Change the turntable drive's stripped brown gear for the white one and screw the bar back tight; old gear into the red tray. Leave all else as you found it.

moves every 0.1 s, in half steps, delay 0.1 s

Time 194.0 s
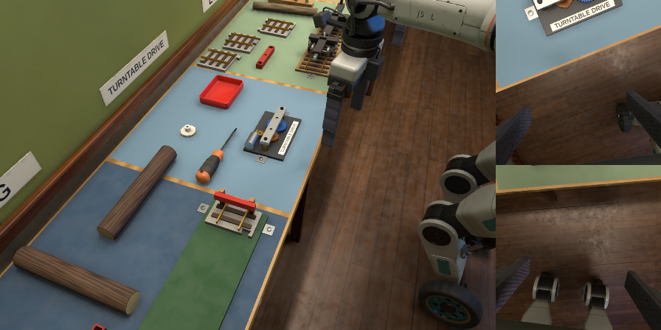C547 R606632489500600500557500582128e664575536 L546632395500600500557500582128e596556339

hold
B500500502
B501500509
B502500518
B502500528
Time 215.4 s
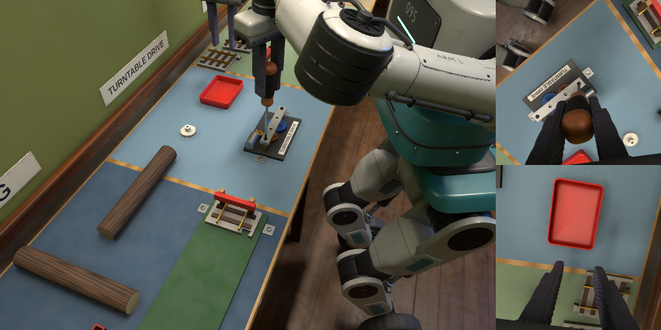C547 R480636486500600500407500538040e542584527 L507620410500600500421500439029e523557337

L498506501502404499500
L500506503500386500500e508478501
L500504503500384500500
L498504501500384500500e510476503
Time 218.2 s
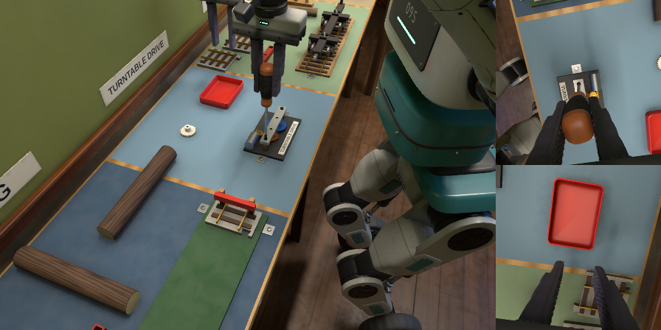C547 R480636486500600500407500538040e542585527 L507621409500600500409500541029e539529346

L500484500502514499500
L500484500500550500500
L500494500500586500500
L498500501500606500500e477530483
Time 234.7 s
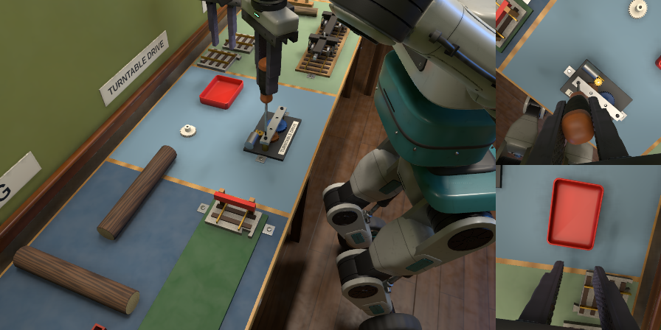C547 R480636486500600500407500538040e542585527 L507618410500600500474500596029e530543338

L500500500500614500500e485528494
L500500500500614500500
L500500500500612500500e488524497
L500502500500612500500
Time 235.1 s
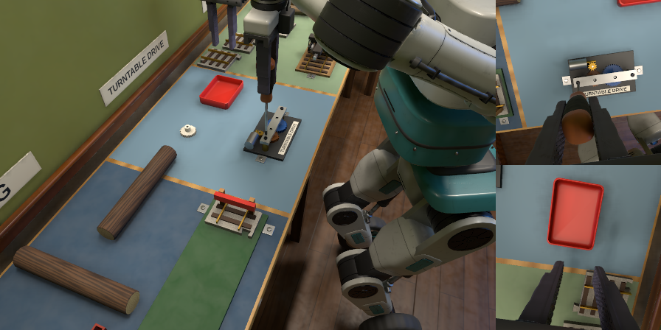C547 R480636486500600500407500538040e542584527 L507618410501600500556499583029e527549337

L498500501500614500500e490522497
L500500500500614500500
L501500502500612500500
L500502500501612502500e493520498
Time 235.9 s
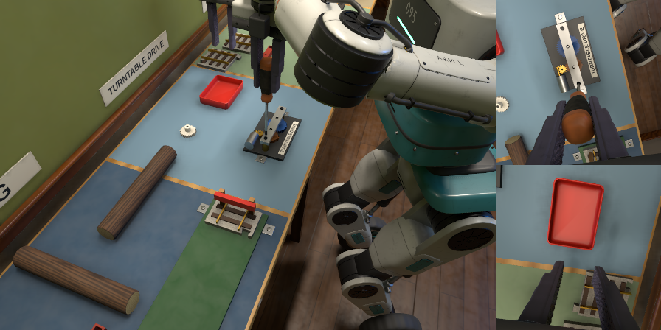C547 R480636486500600500407500538040e542585527 L507618410500600500574500433029e523559337

L500500500500612500500e494518502
L502502499500612500500
L500500500500614500500e496514501
L500502500500606500500
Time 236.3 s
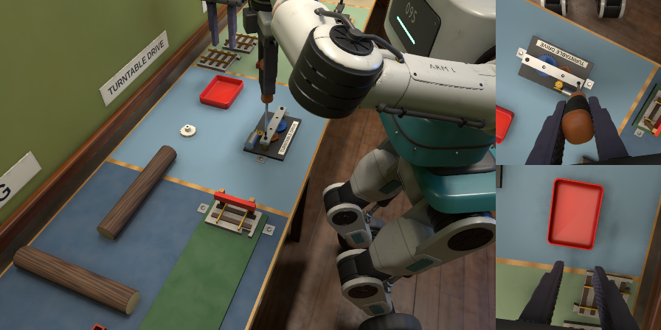C547 R480636486500600500407500538040e542584527 L507619410500600500498500400029e522563337

L500508500500566500500
L500516500500516500500
L500512500500456500500
L500506500500410500500e505484496
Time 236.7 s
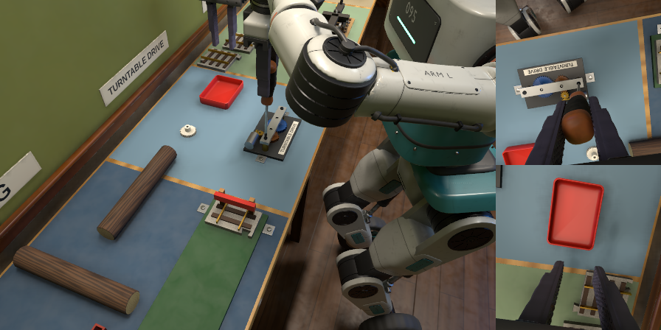C547 R480636486500600500407500538040e542584527 L507620410500600500465500406029e521565337

L500506500500388500500
L500506500502384499500
L500506500502384499500e504486499
L501506502500386500500
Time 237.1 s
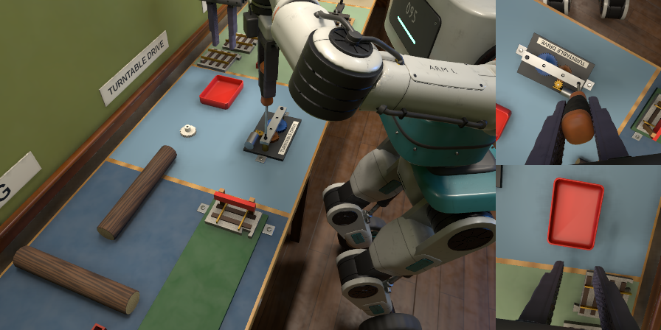C547 R480636486500600500407500538040e542585527 L507620410500600500544500410029e522561336

L501506502500386500500
L500506500502384499500e506480501
L498506501502384499500
L498506501502384499500
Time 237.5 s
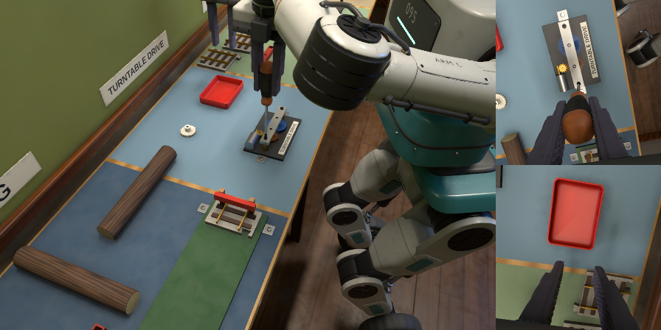C547 R480636486500600500407500538040e542585527 L507620410500600500597500474029e524556337

L501506502500384500500e508478501
L500506500502384499500
L500506500502384499500e508478501
L500506500502384499500
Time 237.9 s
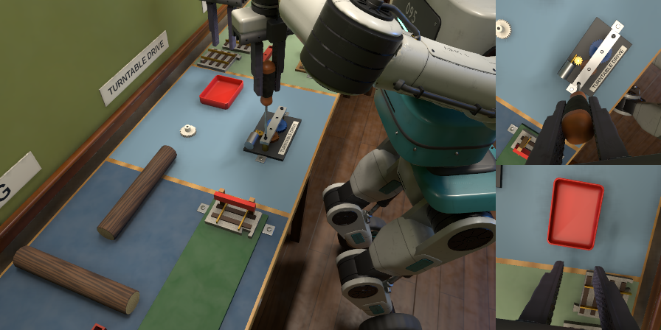C547 R480636486500600500407500538040e542585527 L507620409500600500583500556029e525552337

L501506502500386500500e511474504
L501506502500386500500
L501506502500384500500e512474506
L500506500502384499500
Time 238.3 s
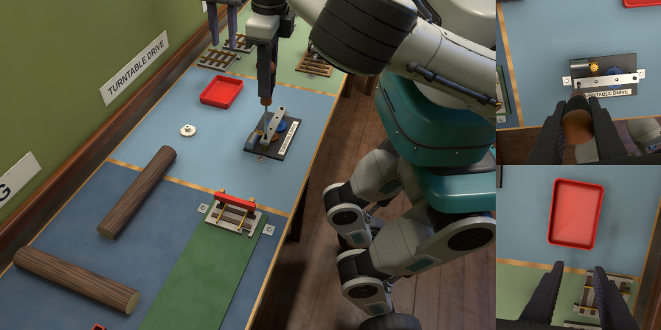C547 R480636486500600500407500538040e542584527 L507620410500600499512501599029e528546338

L500506500502384499500e515472506
L500506500502384499500
L501506502500384500500
L501506502500392500500e518472514
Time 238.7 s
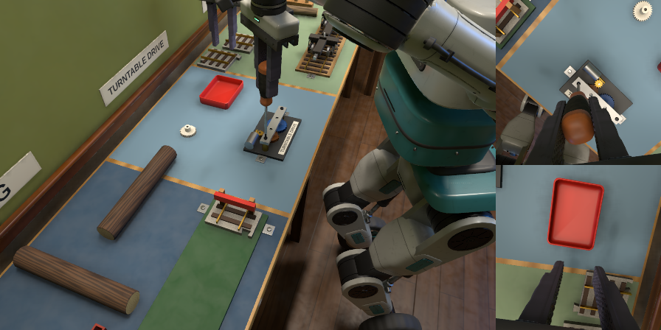C547 R480636486500600500407500538040e542585527 L507620409500600500432500574029e531540340

L501506502500432500500
L500506500
hold
hold
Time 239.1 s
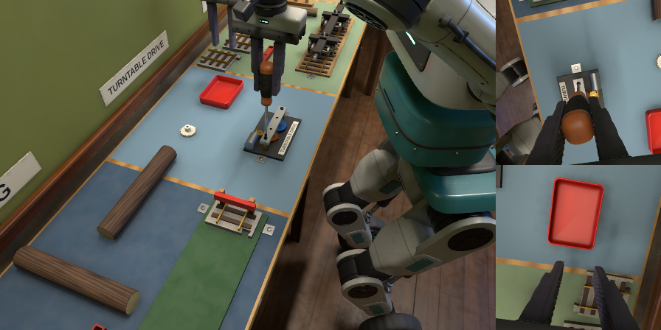C547 R480636486500600500407500538040e542585527 L507620410500600500409500542029e533537341

L500494500500502500500
L500484500500512500500
L500484500500546500500
L500494500500584500500e487520490
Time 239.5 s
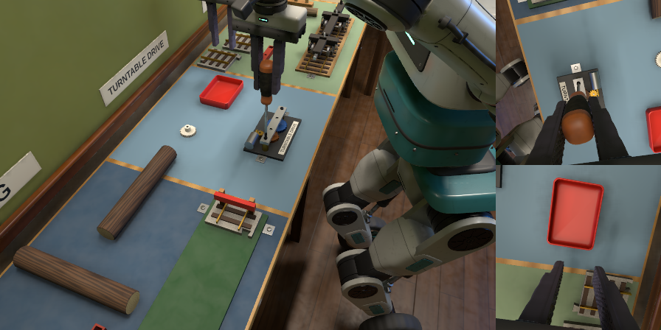C547 R480637486500600500407500538040e542585527 L507618410500600500413500549029e533538340

L500500500500604500500
L500502500500612500500e483528491
L500502500500614500500
L500500500500612500500e485528494
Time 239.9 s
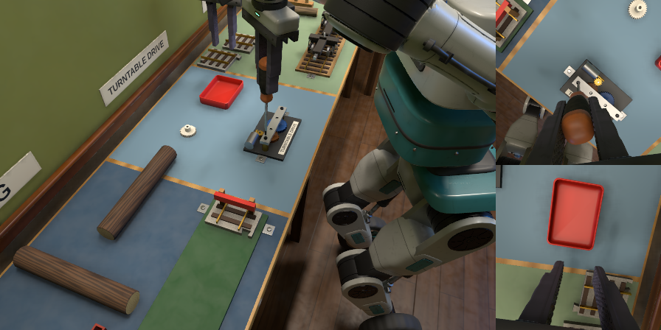C547 R480636486500600500407500538040e542585527 L507618410500600500474500597029e529544338

L500500500500612500500
L498500501500612500500e488524497
L500500500500614500500
L500500500500614500500
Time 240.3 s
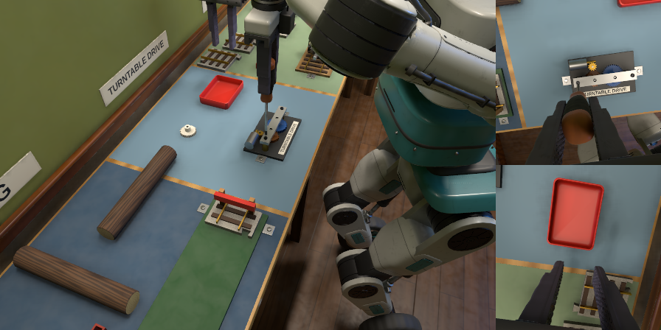C547 R480636486500600500407500538040e542584527 L507618410500600500555500583029e526550337

L500500500498614501500e491522502
L498500501498612501500
L501500502500612500500e493520500
L500502500500614500500
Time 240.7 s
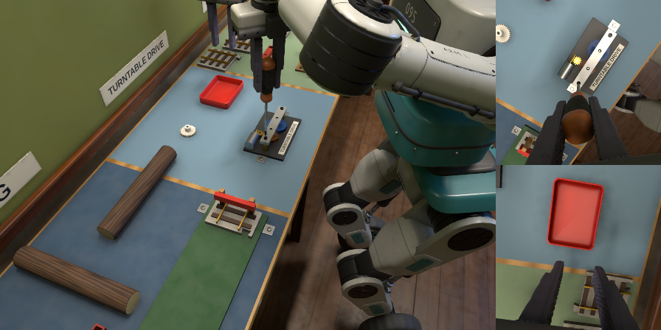C547 R480637486500600500407500538040e542585527 L507618410500600500599500513029e524555337

L500500500500614500500e494516499
L500500500500614500500
L501500502500612500500
L500500500500612500500e494520499
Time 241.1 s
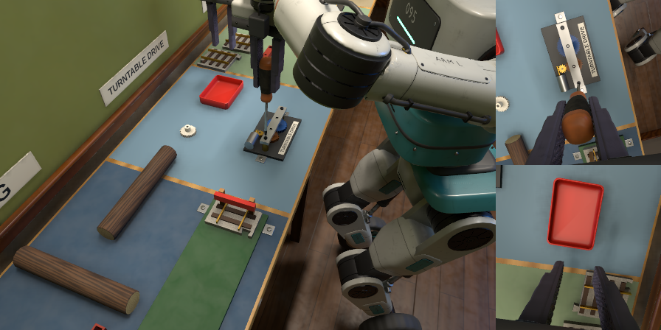C547 R480636486500600500407500538040e542585527 L507618410501600500574499433029e522560337

L500500500500614500500
L500500500501614502500e496516498
L500502500500614500500
L502502499500606500500e497512500
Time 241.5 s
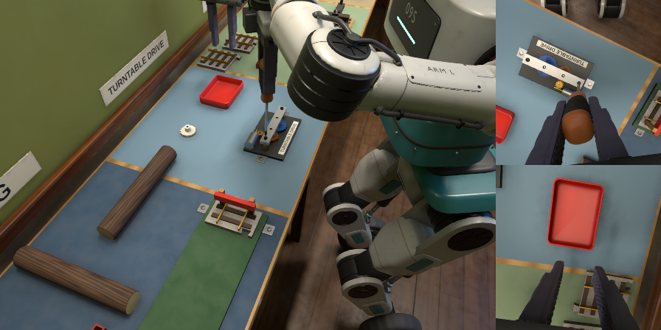C547 R480636486500600500407500538040e542585527 L507618410500600500498500400029e521564337

L501510502500566500500
L500516500500514500500
L500512500500456500500
L500506500502410499500
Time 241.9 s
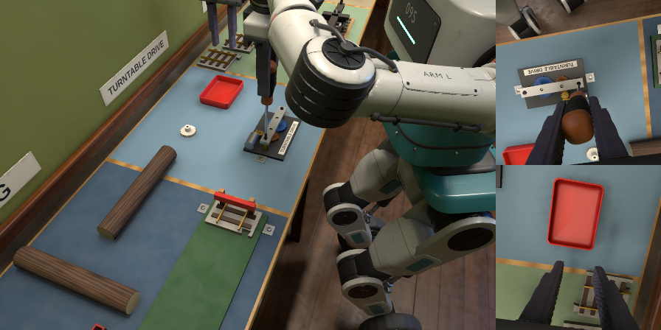C547 R480636486500600500407500538040e542585527 L507620410500600500466500406029e521565337

L500506500502390499500e503488498
L500506500500384500500
L500506500500384500500e504484499
L500506500502384499500
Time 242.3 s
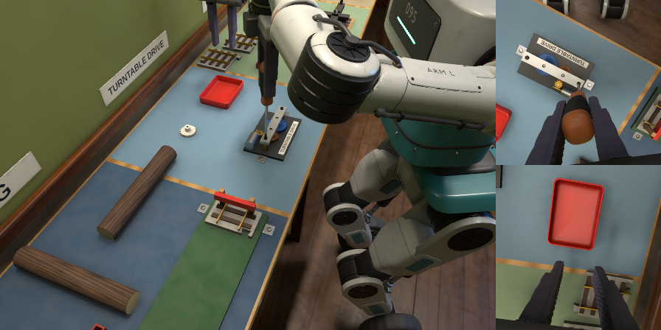C547 R480636486500600500407500538040e542585527 L507620410500600500544500410029e522562337

L500506500502384499500e506480498
L500506500500384500500
L501506502500384500500
L500506500502386499500e506484501
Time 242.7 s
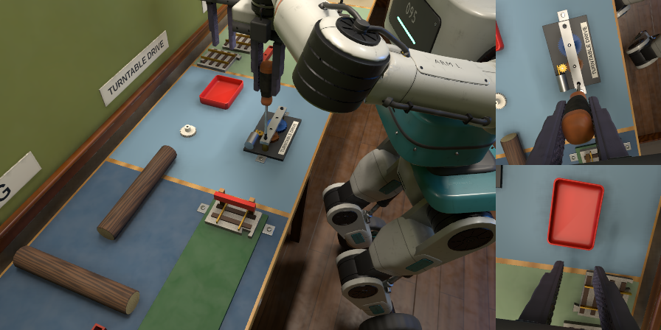C547 R480636486500600500407500538040e542585527 L507620410499600500597500475029e523558337

L500506500502386499500
L500506500502384499500e507480500
L500506500502384499500
L501506502502384499500e508478504
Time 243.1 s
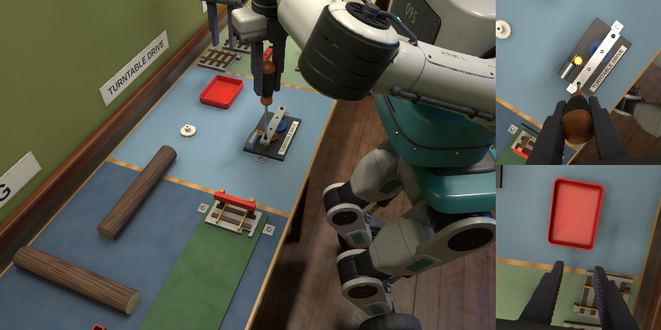C547 R480636486500600500407500538040e542585527 L507620409500600500583500556029e525553336

L500506503502384499500
L501506502502384499500e509476506
L500506500502384499500
L500506500502386499500
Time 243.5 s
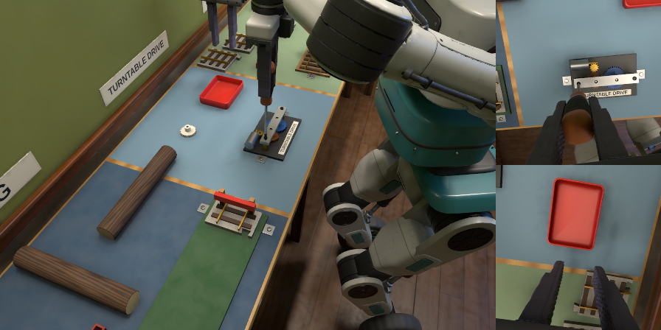C547 R480636486500600500407500538040e542584527 L507620409500600500511500599029e527548337

L501506502500386500500e513472508
L501506502500384500500
L501506502500384500500e517470509
L500506500502392499500
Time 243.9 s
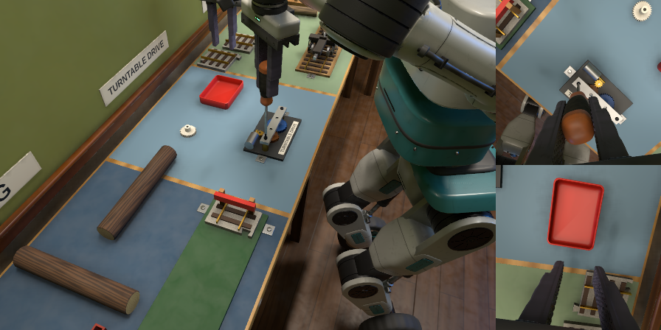C547 R480636486500600500407500538040e542585527 L507620410500600500433500574029e530541339

L500506500502432499500
L500506500500474500500
hold
hold
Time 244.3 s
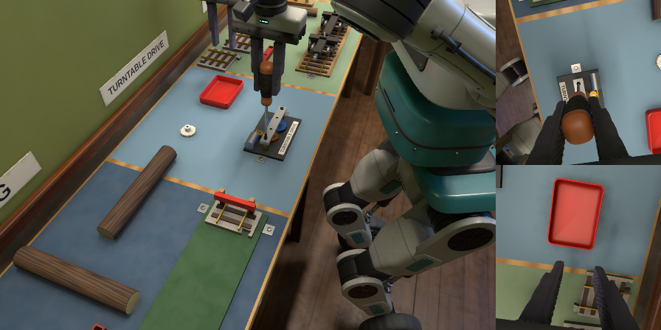C547 R480636486500600500407500538040e542585527 L507620410500600500409500541029e532539340

L500494500502502499500
L500484500502512499500
L500484500500548500500e496504495
L500494500500586500500e489516496
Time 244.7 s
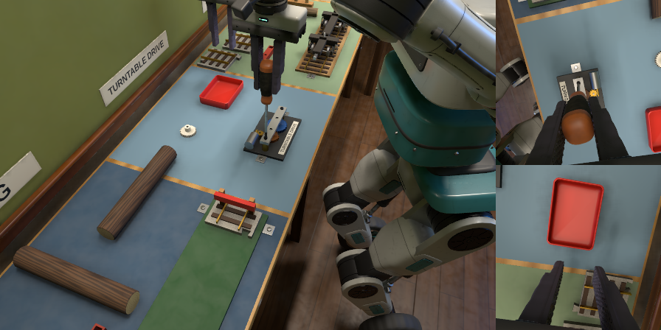C547 R480636486500600500407500538040e542584527 L507618410500600500413500549029e531540339

L500500500500604500500
L498502501500610500500
L500500500500612500500e486528495
L500500500500614500500
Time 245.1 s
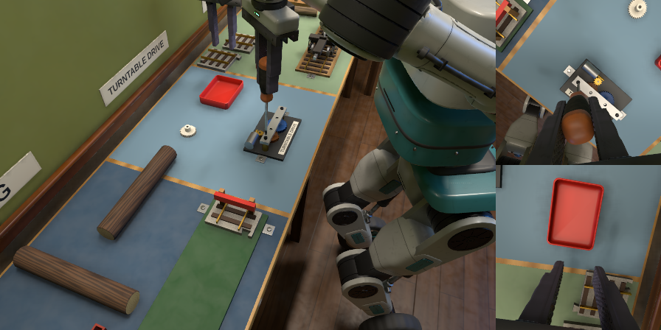C547 R480636486500600500407500538040e542585527 L507618410500600500474500596029e528546337

L500500500500614500500e489524496
L500500500500612500500
L500500500500612500500
L500500500498614501500e490522500
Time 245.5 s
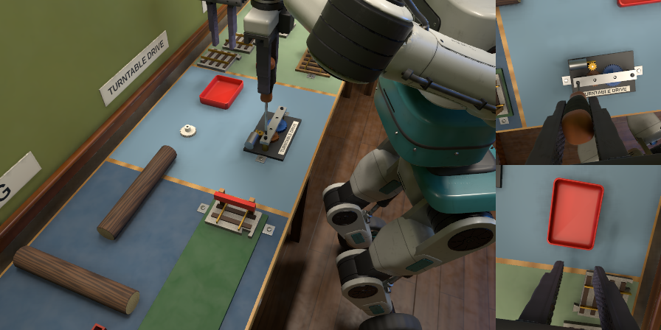C547 R480636486500600500407500538040e542585527 L507618410500600500555499583029e525552337

L500500500498614501500
L501500502500614500500e493518500
L498502501500612500500
L500502500500612500500
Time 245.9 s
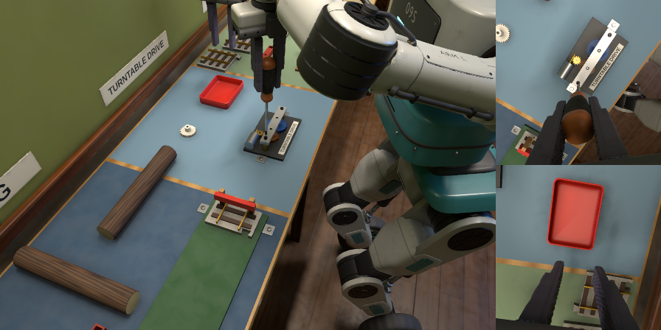C547 R480636486500600500407500538040e542585527 L507618410500600500599500512029e523557337

L500500500500614500500e494518499
L500500500500614500500
L500500500500614500500
L500502500500612500500e496516501
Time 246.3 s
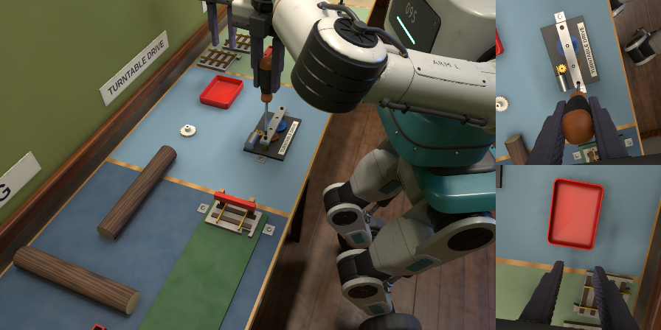C547 R480636486500600500407500538040e542585527 L507618410500600500574500433029e522562337

L500500500501612502500
L501498502500614500500
L500500500500614500500e497512502
L500502500500606500500
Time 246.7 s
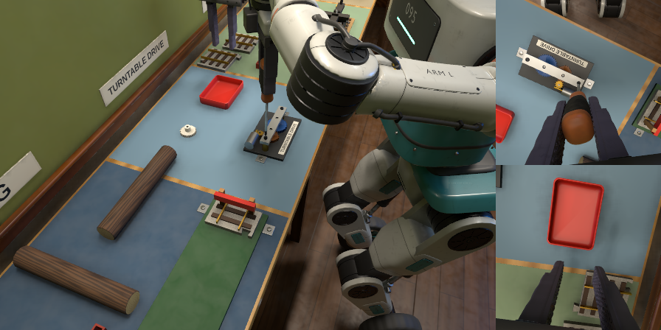C547 R480636486500600500407500538040e542585527 L507618410500600500498500400029e521565338

L502510499500566500500
L500516500500514500500
L498512501500454500500
L500506500502406499500e502490496
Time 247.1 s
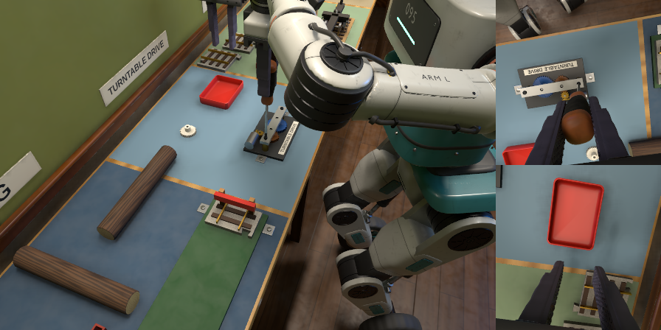C547 R480636486500600500407500538040e542585527 L507620410500600500466500406029e521566337

L500506500500386500500
L500506500500382500500
L500506500500380500500e504484499
L500506500502380499500
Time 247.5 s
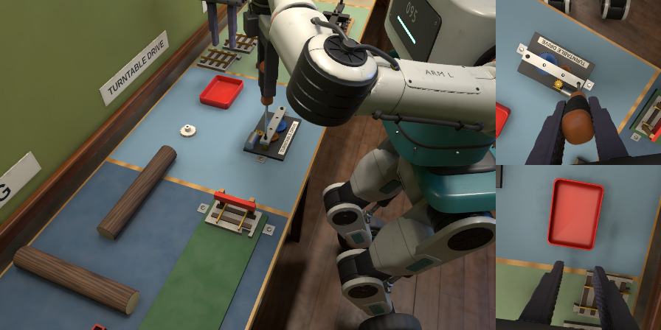C547 R480636486500600500407500538040e542585527 L507620410500600500547500411029e522563337

L500506500502380499500e506480498
L500506500502380499500
L500506500500380500500
L500506500500380500500e506482501
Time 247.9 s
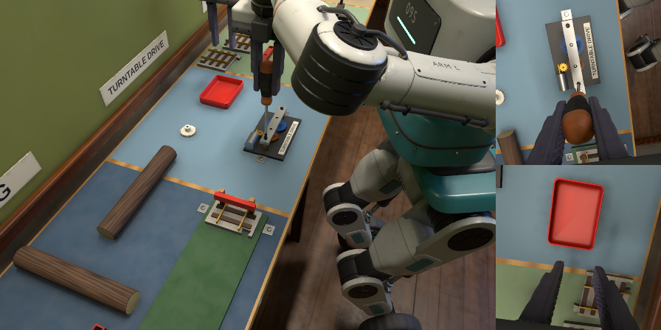C547 R480636486500600500407500538040e542585527 L507620410500600500598500481029e523559336

L500506500502380499500
L500506500502380499500e507480500
L501506502502380499500
L501506502500380500500e508476504
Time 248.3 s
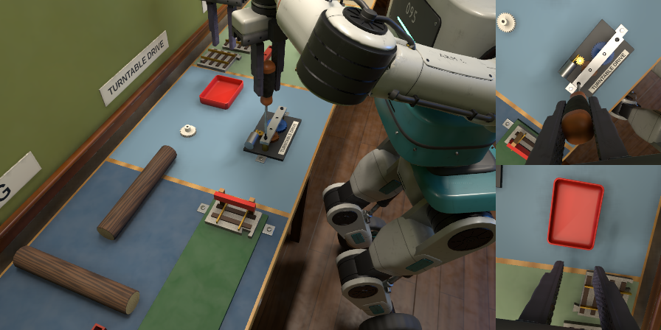C547 R480636486500600500407500538040e542585527 L507620409500600500577500564029e524554336

L501506502500380500500
L498506501502380499500e510476503
L500506500502380499500
L500506500502380499500
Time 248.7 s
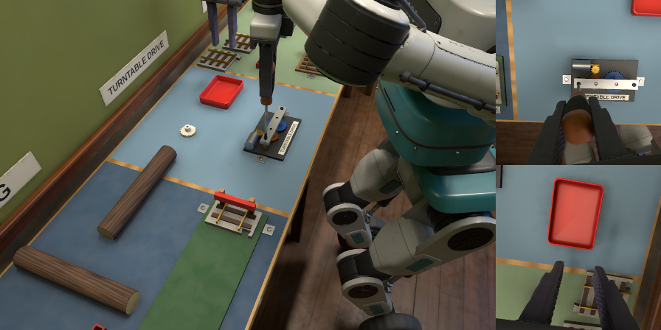C547 R480636486500600500407500538040e542584527 L507620410500600500499500600029e527549337

L501506502500380500500e513472508
L501506502500380500500
L500506500502380499500e517470509
L500506500502388499500
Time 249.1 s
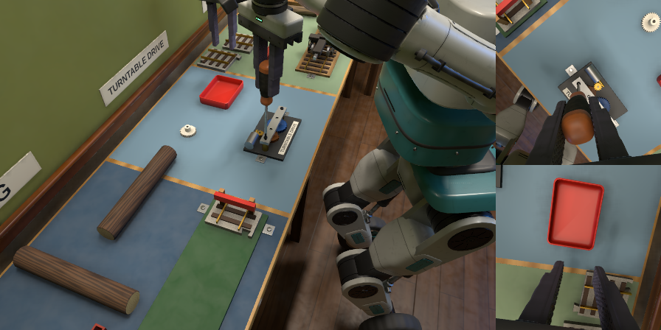C547 R480636486500600500407500538040e542585527 L507620410500600500422500562029e530542339

L500506500500428500500
hold
hold
hold
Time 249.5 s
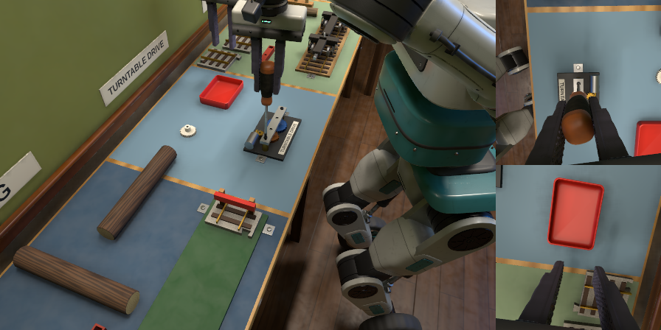C547 R480636486500600500407500538040e542585527 L507620410500600500403500525029e531540340

L501476502502504499500
L501452504502518499500
L503456510500552500500
L508478517498586501500e491510512
